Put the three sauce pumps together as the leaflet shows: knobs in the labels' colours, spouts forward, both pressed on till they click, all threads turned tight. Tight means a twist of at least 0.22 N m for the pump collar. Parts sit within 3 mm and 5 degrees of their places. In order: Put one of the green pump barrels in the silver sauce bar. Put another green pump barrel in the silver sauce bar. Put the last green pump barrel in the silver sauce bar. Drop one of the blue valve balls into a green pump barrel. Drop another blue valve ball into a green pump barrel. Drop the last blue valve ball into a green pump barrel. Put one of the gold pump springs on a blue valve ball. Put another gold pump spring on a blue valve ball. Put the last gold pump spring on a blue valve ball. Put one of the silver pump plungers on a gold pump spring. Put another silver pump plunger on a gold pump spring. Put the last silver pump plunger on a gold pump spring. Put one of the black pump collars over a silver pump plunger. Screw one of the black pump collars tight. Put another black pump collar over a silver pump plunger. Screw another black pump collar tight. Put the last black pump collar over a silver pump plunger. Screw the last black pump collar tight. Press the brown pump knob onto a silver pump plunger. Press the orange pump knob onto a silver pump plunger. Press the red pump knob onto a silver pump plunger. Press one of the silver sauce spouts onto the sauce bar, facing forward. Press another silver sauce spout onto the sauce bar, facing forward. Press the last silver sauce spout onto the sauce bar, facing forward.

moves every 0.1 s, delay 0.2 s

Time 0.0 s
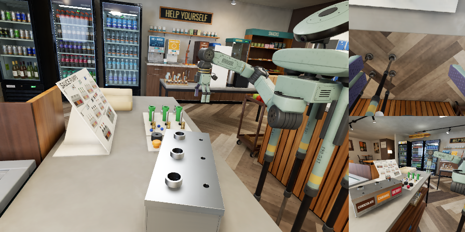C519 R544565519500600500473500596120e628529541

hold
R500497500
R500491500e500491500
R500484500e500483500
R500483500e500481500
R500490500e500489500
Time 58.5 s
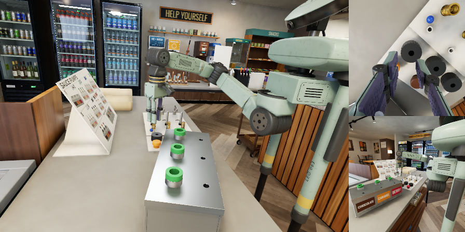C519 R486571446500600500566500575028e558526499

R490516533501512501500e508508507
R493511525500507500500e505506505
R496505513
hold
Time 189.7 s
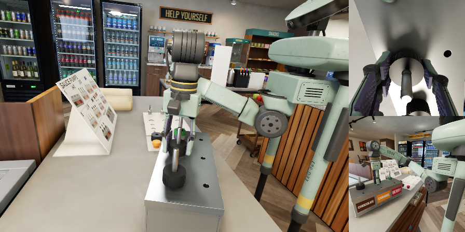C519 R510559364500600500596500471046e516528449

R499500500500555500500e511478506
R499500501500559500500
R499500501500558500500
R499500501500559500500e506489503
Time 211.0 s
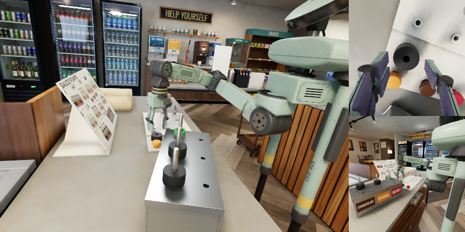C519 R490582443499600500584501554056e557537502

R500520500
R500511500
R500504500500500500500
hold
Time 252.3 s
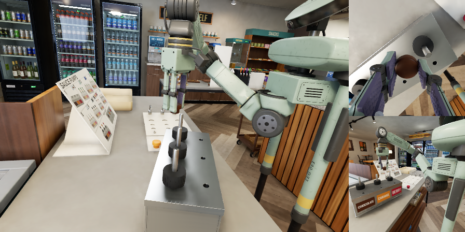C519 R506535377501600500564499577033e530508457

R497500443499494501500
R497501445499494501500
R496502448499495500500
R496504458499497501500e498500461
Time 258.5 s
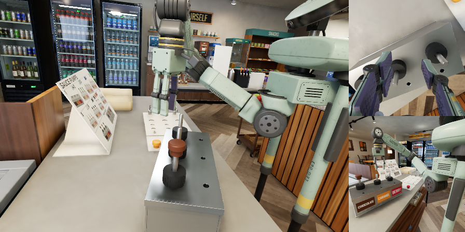C519 R499538383499600500551501586046e526517460

R490529550e524509544
R490530548500499500500e524511540
R490530548500498500500e522517537
R491535544e525512533
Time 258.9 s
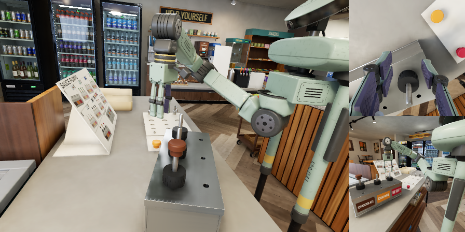C519 R495549404500600500549500587046e536521478

R492541539e523513529
R493545532e516520524
R494546526500499500500e511526520
R496541520
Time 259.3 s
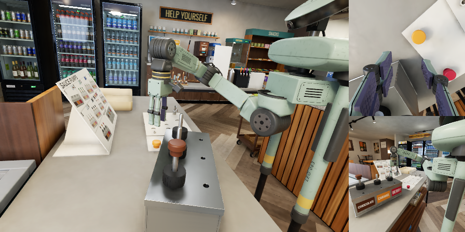C519 R492566421500600500548500588046e545528491

R498528513
R499514507
R499505503
hold
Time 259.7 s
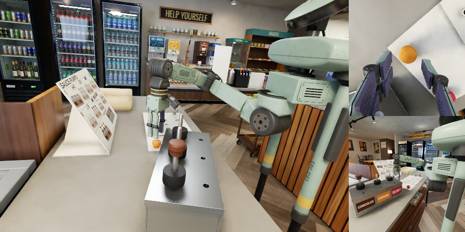C519 R491579427500600500547500588046e548536496

hold
R500507500
R500516500
R500522500
R501522500
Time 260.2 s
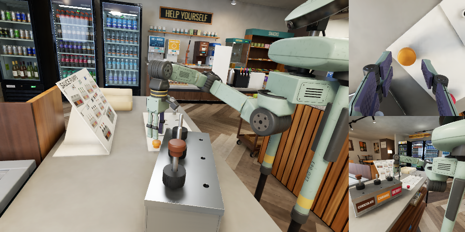C519 R491581428500600500547500588046e548538496

R501516500
R500509500
R499504500e501497500
Re501496500
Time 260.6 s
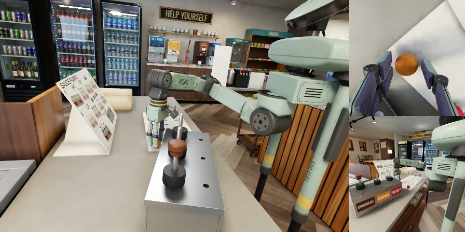C519 R491588428500600500547500588046e548542497

R500500500
R500500500500500500460
R500500500500500500460
R500500500500500500460
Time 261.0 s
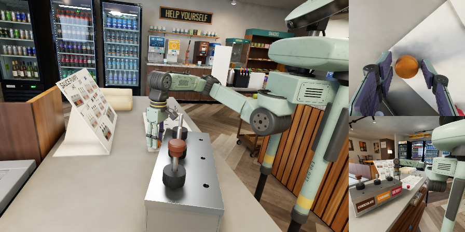C519 R491589428500600500547500588046e548541497

R500500500500500500460
hold
hold
hold
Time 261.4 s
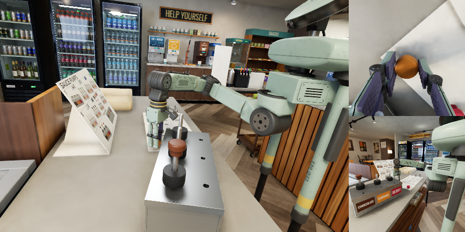C519 R491589428500600500547500588034e548541497

hold
R500499500
R500494500
R500488500
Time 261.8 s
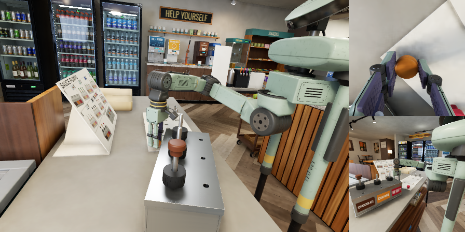C519 R491589428500600500547500588033e548541497

R500485500
R500485499
R500490500
hold
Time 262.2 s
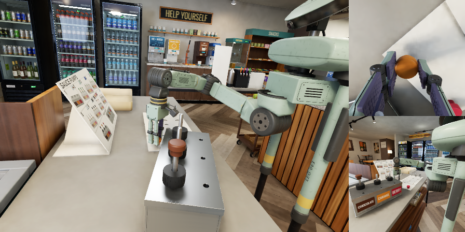C519 R491584428500600500547500588033e548538496

R500500500
hold
R501498499
R502487495
R503474489
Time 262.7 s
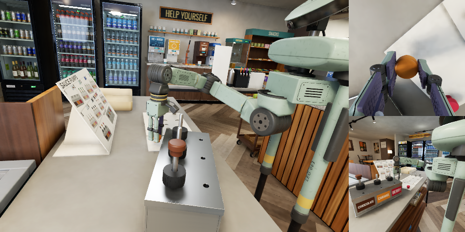C519 R491583428500600500547500588033e548538496

R504461484
R505454480501501500500e492471483
R506452475e491468479
R508454469500502500500e490469476
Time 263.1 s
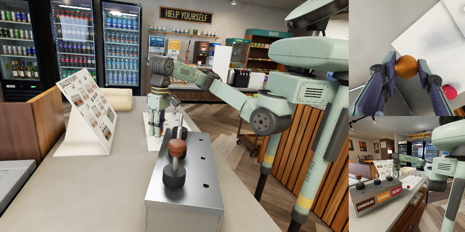C519 R492570423500600500547500588033e545530491

R509461463e488473474
R510466458500502500500e487474470
R511469455500503500500e487475467
R512470454500503500500e488475465
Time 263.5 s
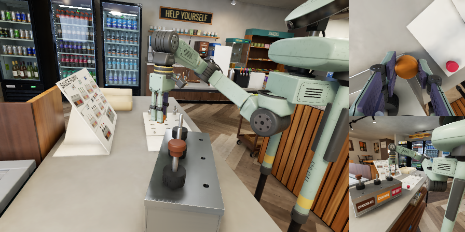C519 R495552409500600500549500587033e539517480

R512473453499503500500e487479464
R512477451499503500500e481490461
R512484449499503500500e480495459
R512490450500502500500
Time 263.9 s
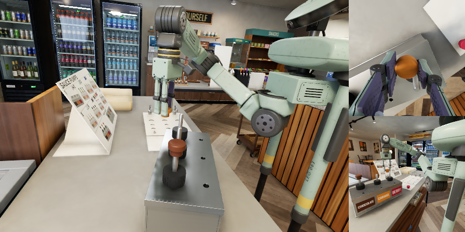C519 R500540389500600501553500585033e533509464

R510497459500502500500e487498466
R508502472e486508477
R503504486e490510489
R501502496
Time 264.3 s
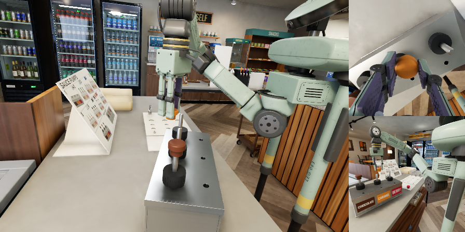C519 R504536370500600501556499583033e526509450

hold
hold
R505500497
R510501494
